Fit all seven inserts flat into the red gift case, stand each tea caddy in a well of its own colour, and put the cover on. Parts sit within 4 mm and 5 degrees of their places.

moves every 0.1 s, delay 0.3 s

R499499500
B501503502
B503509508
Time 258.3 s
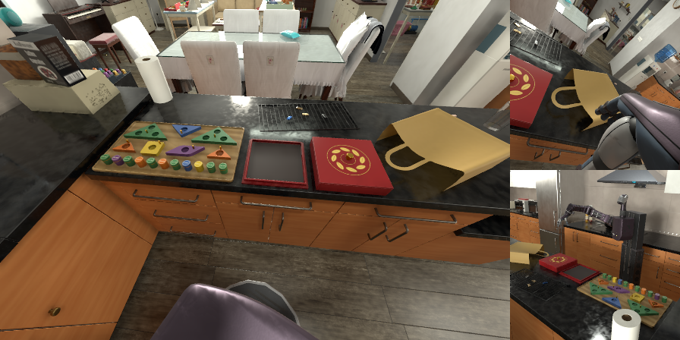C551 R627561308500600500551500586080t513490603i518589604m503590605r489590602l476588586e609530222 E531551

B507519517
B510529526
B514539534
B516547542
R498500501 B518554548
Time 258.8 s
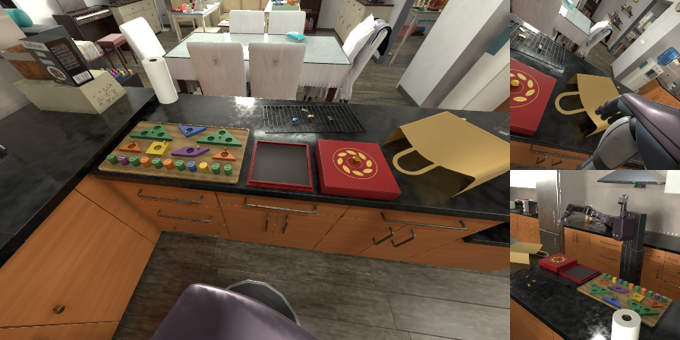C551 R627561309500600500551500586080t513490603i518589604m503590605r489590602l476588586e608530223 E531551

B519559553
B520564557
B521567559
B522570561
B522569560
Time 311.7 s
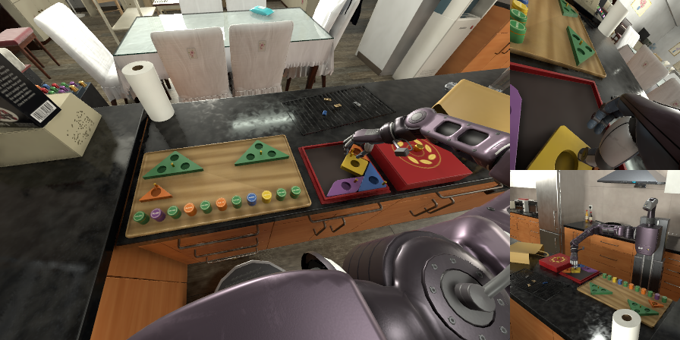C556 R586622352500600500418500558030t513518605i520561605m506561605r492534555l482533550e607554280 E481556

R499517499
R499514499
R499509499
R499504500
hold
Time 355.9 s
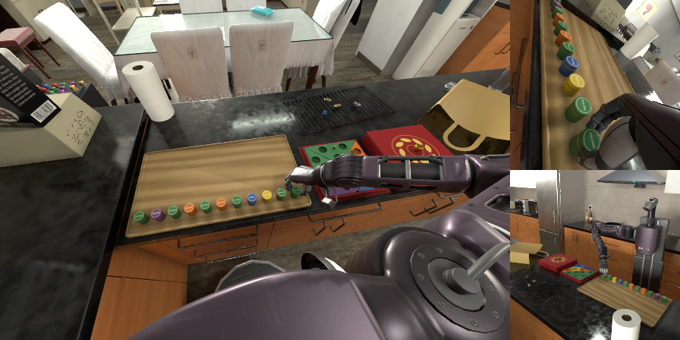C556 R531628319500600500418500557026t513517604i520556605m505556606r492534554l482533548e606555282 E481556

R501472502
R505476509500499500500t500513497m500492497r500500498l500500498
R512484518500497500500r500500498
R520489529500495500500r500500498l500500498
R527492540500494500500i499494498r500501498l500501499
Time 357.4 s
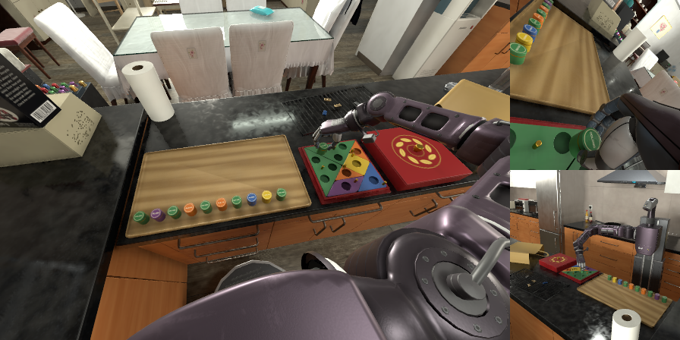C556 R560616359499600500407499537025t513517604i520555605m505555606r492535547l482535543e599553294 E481556

hold
hold
hold
R500499500
hold
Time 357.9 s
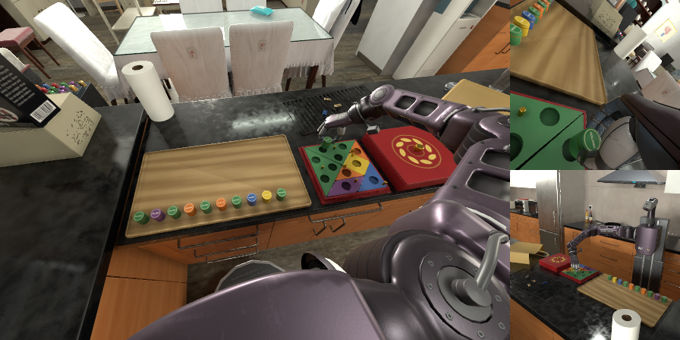C556 R564617365500600500406500534025t513517604i520555605m505555606r492535547l482535543e596553298 E481556

R499503500498500499500
R497510501495500496500
R496515502494500495500
R497514502495500496500t502514497r499501499
R498510500
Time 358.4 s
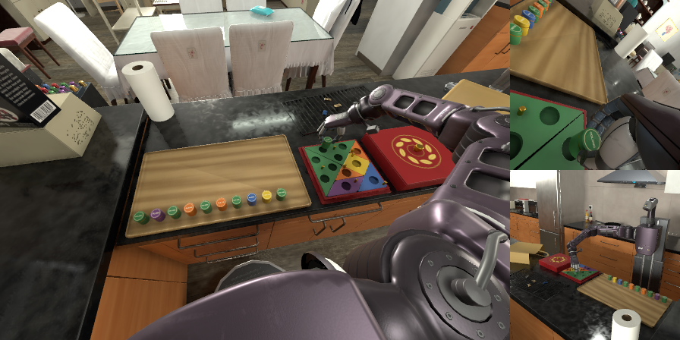C556 R564620366503600496406504533025t513517604i520555605m505555606r492535547l482535543e595553300 E481556

R499504500
R499502499503500501500
R500502498506500504500
R501504496508500505500
R501505497507500504500
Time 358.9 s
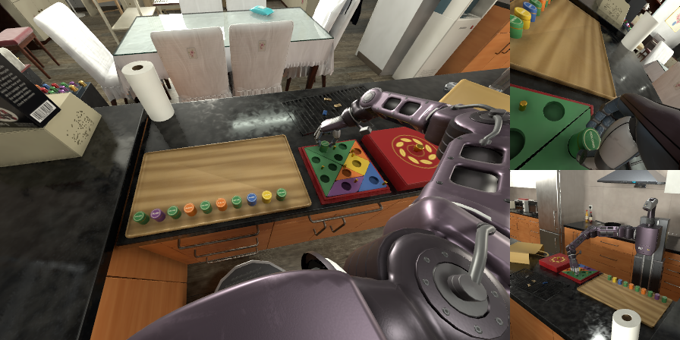C556 R564623367505600494406507533025t514517604i520555605m505555606r491536547l482535543e593554303 E481556

R500504498
R500502499502500501500t500513497
hold
hold
hold
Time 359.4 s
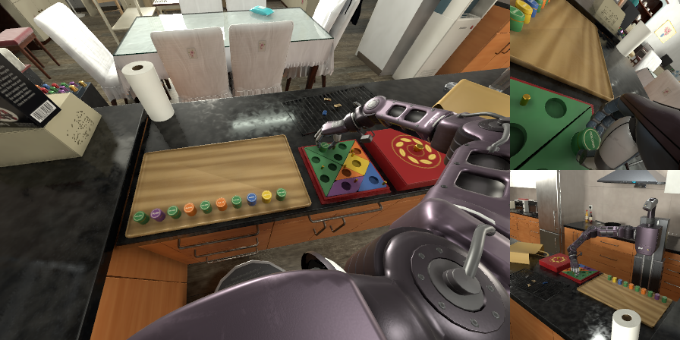C556 R564625366500600502406499534025t514517604i520555605m505555606r491536547l482535543e595556300 E481556

R499500499t500507499i499497499m500496499
Rt501500500i500500501m500499500
Rt500498500i500502500m500502500
R499499499t500496500i500504500m500504500
R499495499t499491500i500512500m500514500r500500501l500500501
R498490498500499500500i500511500m500513499r501497503l501498503
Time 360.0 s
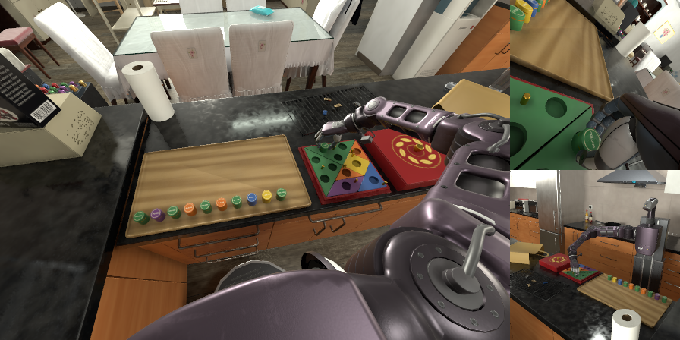C556 R564626366499600503406498534028t514515604i520557606m505556606r491536547l482535543e595556299 E481556

R494483494500496500500t499497500m500508499r500498505l500499503
R489479488500491500500t500501500r500499503l501498503
R480482478500484499500t500502500r500500502l500499504
R472489469500478499500r500500502
R464494461499471499500
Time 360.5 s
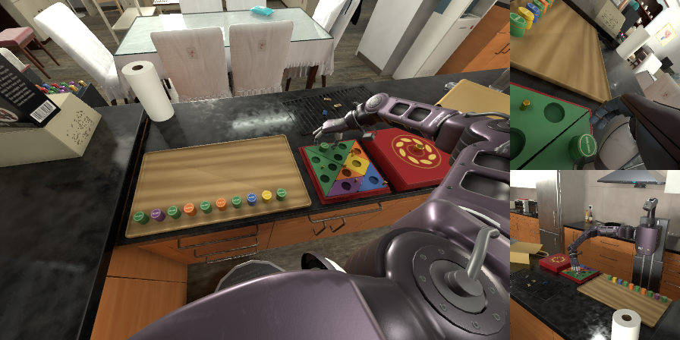C556 R562620364499600503404498529047t513509605i520568605m505569605r491534551l482534546e597554298 E481556

R460495456499467499500r500500502l500500501
R457496453499464500500r500500502l501500501e497496506
R456498452499464500500
R456500452499464500500r500500502
R456503452499464499500r500500501
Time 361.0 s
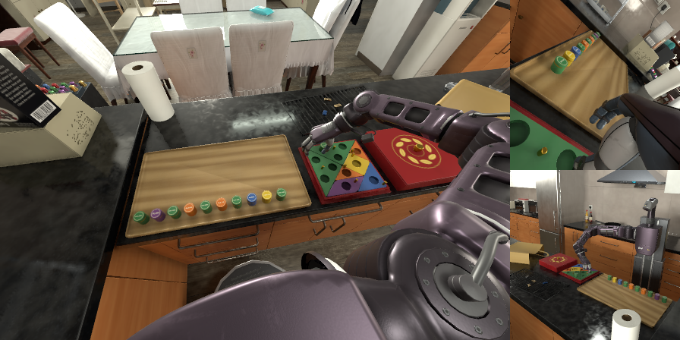C556 R547617346500600502401500483046t513510605i520569605m505569605r492534554l482533549e598553296 E481556

R458504455498466499500
R461506458498468500500e479501524
R468508466499474500500
R475509472499479500500
R483508480499486500500
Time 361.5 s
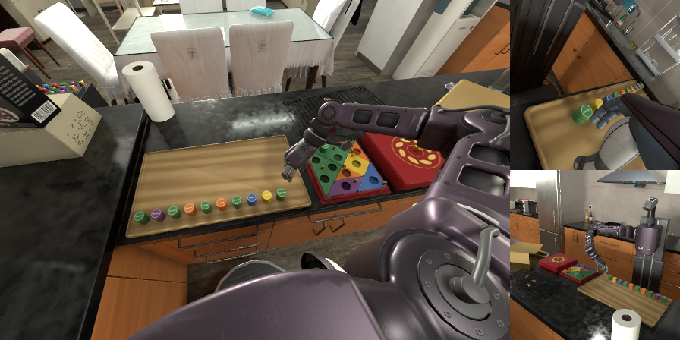C556 R526619323500600501429501429046t513510605i520569605m505569605r492534555l482533550e591553304 E481556

R489505487499491500500
R494502494
hold
hold
hold
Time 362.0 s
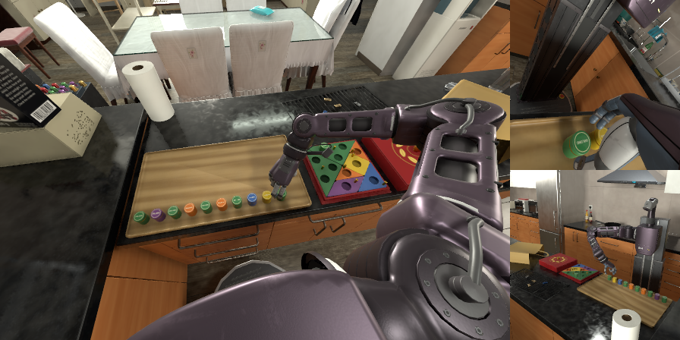C556 R520621316500600500443500418046t513510605i520569605m505569605r492534555l482533550e585554310 E481556

R500505499t500505500i500495500m500495500
R500511499
R500515499t500505500i500495500m500495500
R500514500t500504500i500495500m500495500
R500510499t500504500i500495500m500495500
R499505499t500504500i500495500m500495500
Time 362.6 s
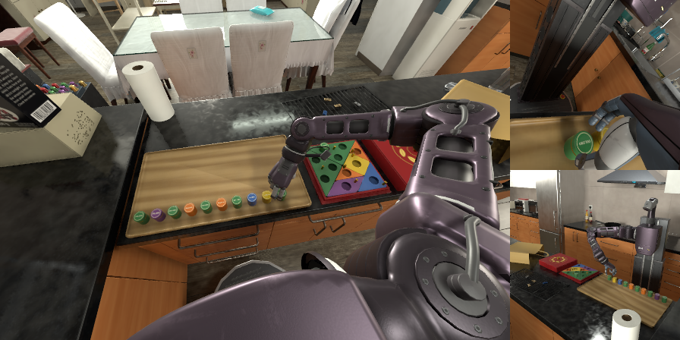C556 R520625316500600500443500418037t513514605i520564605m505564605r492534555l482533550e585556311 E481556

Rt500504500i500495500m500495500
Rt500504500i500495500m500495500
Rt500501500i500499500m501500500
Rt500507499i499498499m500499499r500500499
Rt500512497i499496498m500497498r500500497l500500498
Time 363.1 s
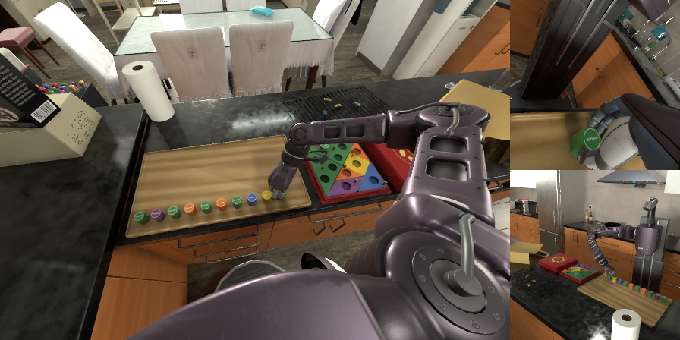C556 R520627316500600500443500418027t513517605i520557606m505558606r492534555l482533550e584557311 E481556

Rt501513497i499495499m500495498
R500496499i499494499m500494498l501500498
R500490499i499493498m500493498r500500498l501500498
R499480499i499493498r500500498
R500472500r500500498l500500498
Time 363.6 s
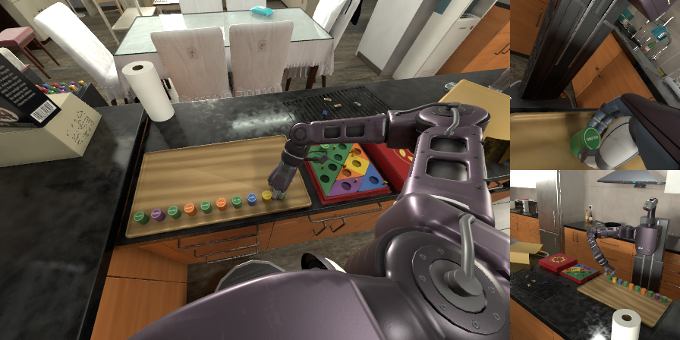C556 R520627316500600500443500418026t513520604i520558605m505558605r492534553l482533548e584557311 E481556

R505473505500503500500e509488493
R512478512500508500500t501512497r500500498l500500498e512488490
R523486524500515500500
R533490534500521500500
R543494545500527500500r500501498l500501499
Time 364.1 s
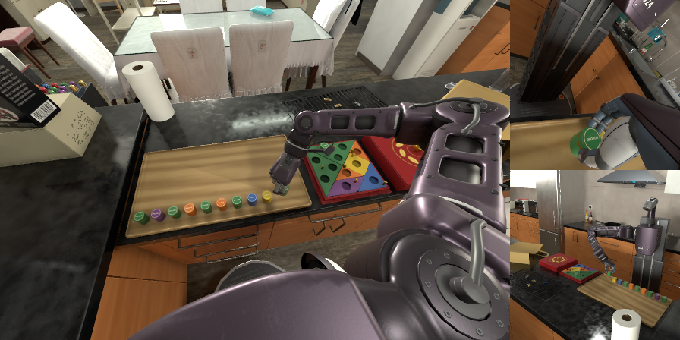C556 R522617318500600500439500420025t513519604i520557605m505558605r492533550l482533545e588552308 E481556

R548497549500531500500
R549500550500531500500
R546503546500529500500
R539507539501525499500
R530508531501520499500
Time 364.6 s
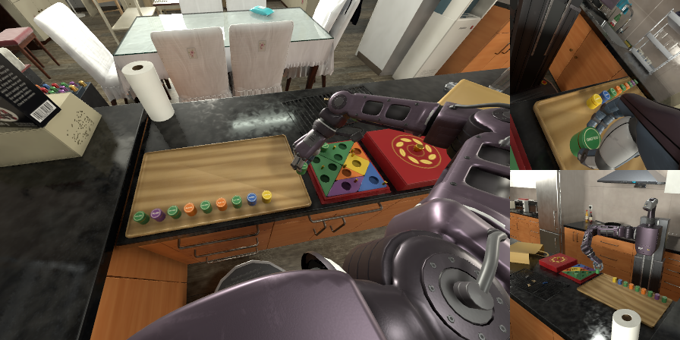C556 R541614338499600500412499453025t513519604i520557605m505558605r492534548l482534544e595552300 E481556

R520507521501514499500
R512505513501508499500
R504502506
R501501502
hold
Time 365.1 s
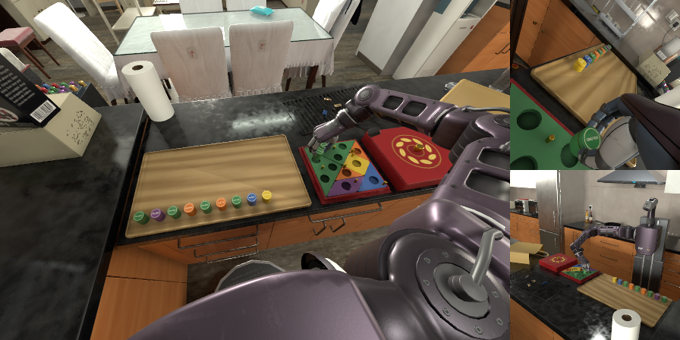C556 R555617352499600500402499481025t513519604i520557605m505558605r492534548l482534544e595554299 E481556

hold
R499499499
hold
hold
R499499499
hold
R499499499
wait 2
R497506499497500495500e494497509
R496513500494500490500
R495515500494500490500
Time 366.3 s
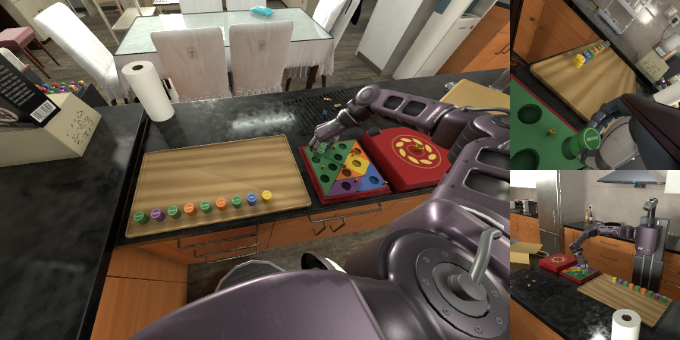C556 R555617353500600501402500481025t513519604i520557605m505558605r492534548l482534544e595554300 E481556

R497513500497500494500
R498507499
R499503499501500501500
R500502499503500505500
R502503498504500508500
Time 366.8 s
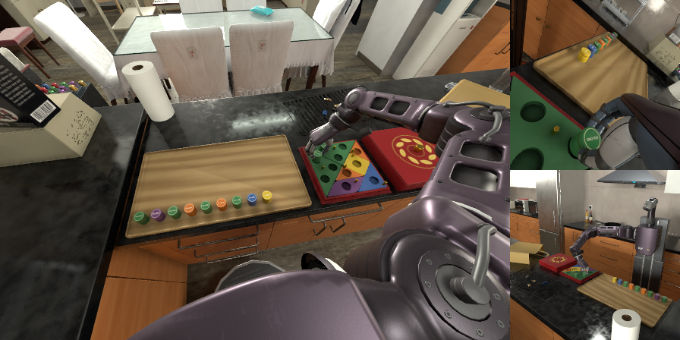C556 R555623353511599494402509481025t513519604i520557605m505558605r492534548l482534544e591554304 E481556

R503504498504500508500
R503505498503500506500
R501504499502500503500
hold
hold
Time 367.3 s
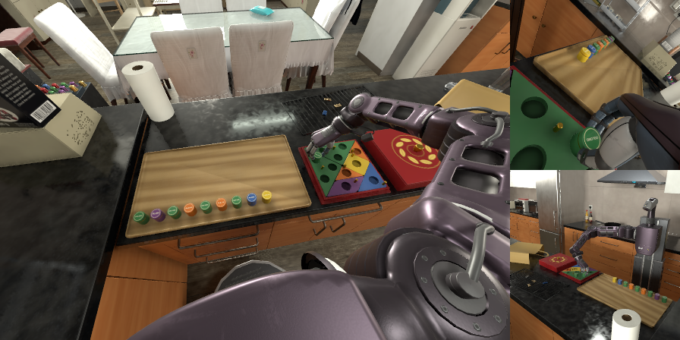C556 R555625353500600499402500481025t513519604i520557605m505557605r492534548l482534544e593555302 E481556

hold
Rt501510498i500496499m500496499r500501500l500501499
R499500499t500503500i500499500m500499500l500501500
Rt500499500i500501500m500501500r500499500l500500501
R499499499t500497500i500503500m500503500r500499500l500499501
R500495499t500495500i500505500m500505500l500499500
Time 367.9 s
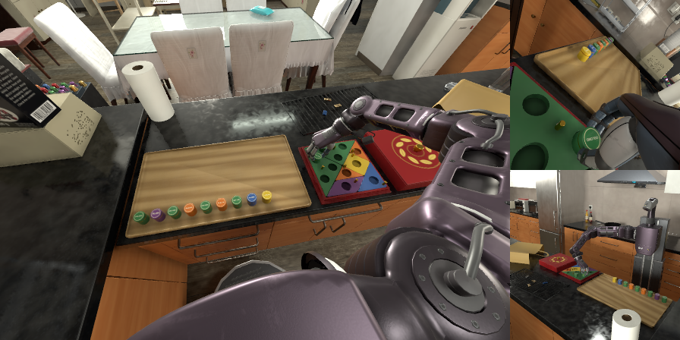C556 R555625353500600500402500481026t513519604i520558605m505558605r492535548l482534543e594556302 E481556

R499490498t500491500i500510500m500510500r500500503l501499502
R493483494500497500500t500494500i500508500m500508500r500499503l501499503
R485480489500494500500r499501504
R474483480500488500500r500500504
R464488471500484500500r500500503l500500501
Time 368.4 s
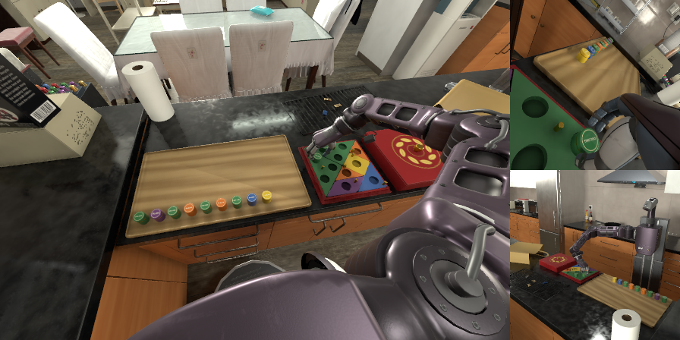C556 R554621352500600500402500479045t513510605i520568605m505568605r492533551l482533546e594555301 E481556

R453493463500479500500l500500501
R447495458500476500500r500500502l500500501e492495511
R444497456499474500500l500500501
R443499455499474500500l500500502
R447503457499476501500
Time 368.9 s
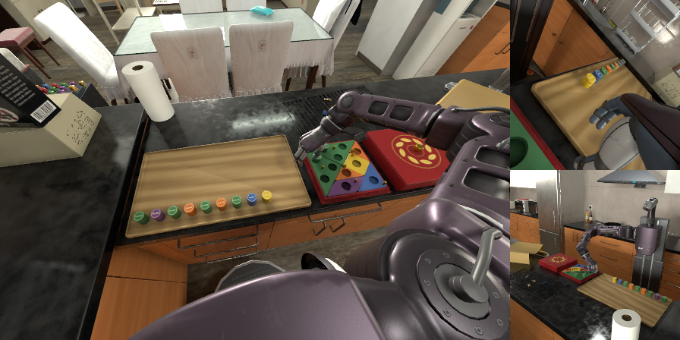C556 R538617339500600500411501455046t513510604i520568605m505569605r492533554l482533548e594553301 E481556

R451506460500477501500
R459508467500481501500e472501524
R467510473500485500500e473501521
R477508482499490500500
R486505488499494500500
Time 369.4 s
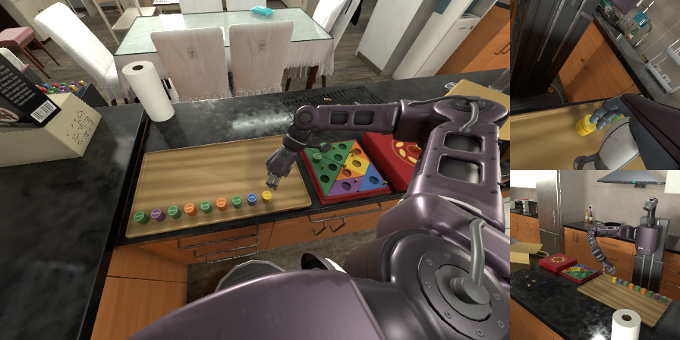C556 R514619319500600500435501424046t513510604i520568605m505569605r492534555l482533550e583553312 E481556

R493502494500497501500
R497501497
hold
hold
hold
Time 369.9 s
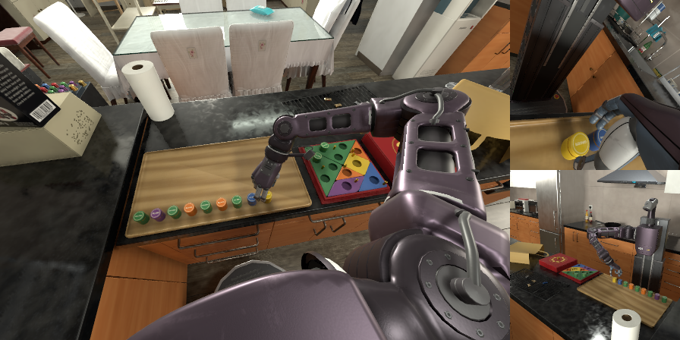C556 R507621314500600500443500418046t513510604i520568605m505569605r492534555l482533550e577553317 E481556

hold
R500500500
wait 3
R500506498t500505500i500495500m500495500
R500512498
R500516498t500505500i500495500m500495500
R500514499t500504500i500496500m500495500
R499510498t500504500i500495500m500495500
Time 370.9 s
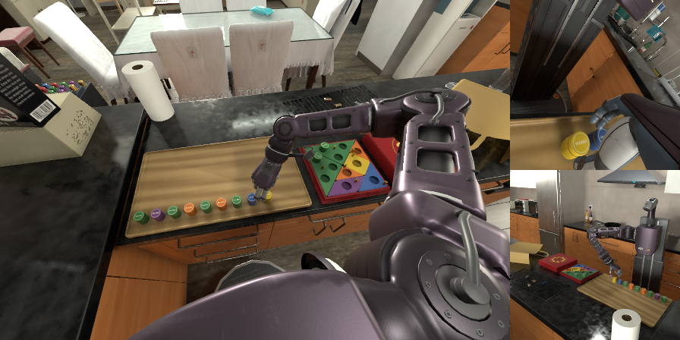C556 R508622314500600500443500418041t513512605i520566605m505566605r492534555l482533550e577555317 E481556

R499505499t499504500i500496500m500495500
R499502499t499504500i500496500m500495500
Rt500504500i500496500m500495500
Rt500499500i500496500m500501500
R499499500t500504499i500499500m500498499
